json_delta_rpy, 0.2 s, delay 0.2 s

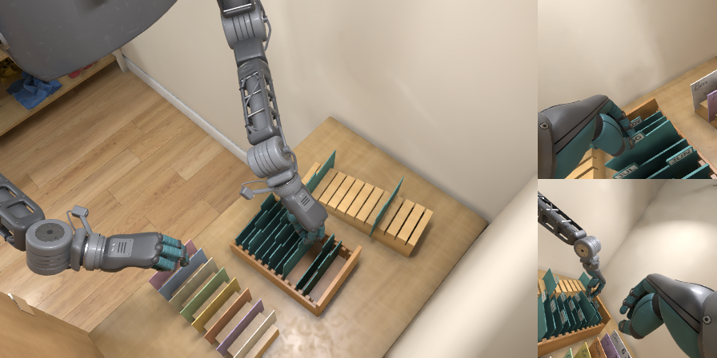R 331 -177 300, 36 35 -86, 61 61 50, 10, tips 15 34 124, 24 59 125, 6 59 126, -10 40 66. L 442 73 157, 8 -8 -99, -99 -8 -7, 0, tips 15 -40 124, 24 -53 125, 6 -53 125, -10 -42 56. Base. Camera 693 -222 1063, -40 33 -86, 71 70 -7

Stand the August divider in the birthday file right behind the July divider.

{"left": {"position": {"x": 0.8, "y": -2.4, "z": -11.9}, "rotation": {"roll": 1.5, "pitch": 0.2, "yaw": 0.0}}}
